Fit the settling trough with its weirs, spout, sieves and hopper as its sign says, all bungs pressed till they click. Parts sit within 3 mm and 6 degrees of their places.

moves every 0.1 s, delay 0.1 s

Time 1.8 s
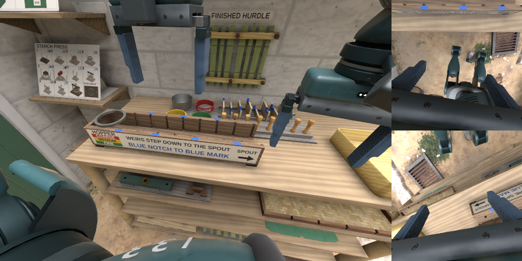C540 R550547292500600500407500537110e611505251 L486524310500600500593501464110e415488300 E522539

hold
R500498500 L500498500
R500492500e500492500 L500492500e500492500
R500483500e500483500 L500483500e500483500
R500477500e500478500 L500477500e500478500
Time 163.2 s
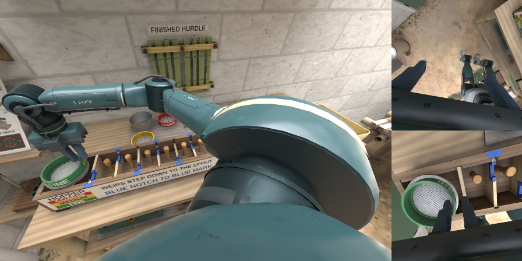C542 R406593325499600501595501530019e480547344 L391523201500600500550500587110e415502139 E441542

R539496549
R540500551
R540502550
R539503550
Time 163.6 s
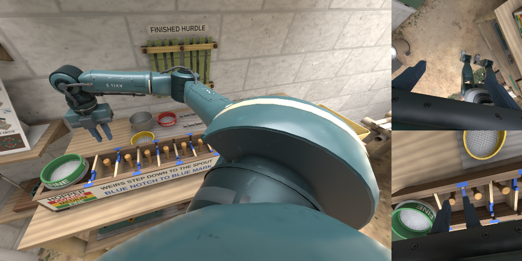C542 R420592343499600500596501530023e494547352 L391523201500600500550500587110e415502139 E441542

R539507550500501499500
R539512548
R534525542
R529538536
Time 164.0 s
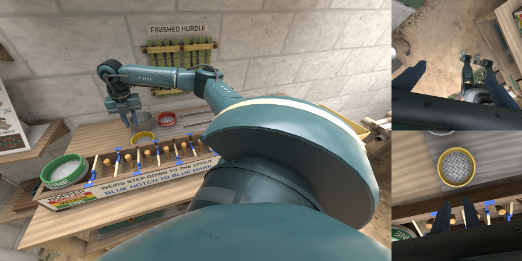C542 R439596367500600500596500529023e514549358 L391523201500600500550500587110e415502139 E441542

R520548525
R512551515
R506541507
R502526502
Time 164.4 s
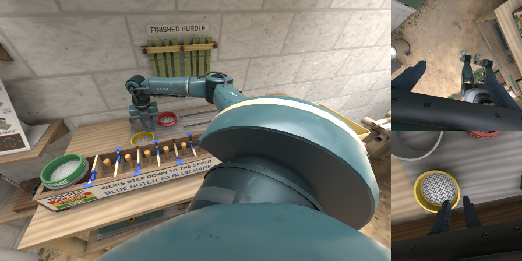C542 R446616377500600500596500529023e518555357 L391523201500600500550500587110e415502139 E441542

R500512500500500500500
R500504500
R500500500
hold
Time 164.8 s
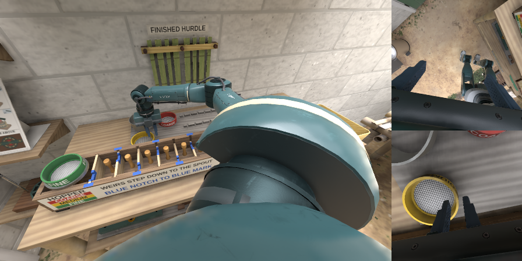C542 R446621377500600500596500529023e518556357 L391523201500600500550500587110e415502139 E441542

R500501500
R501507501500499500500
R501514501
R501518500
R500518500500500500476
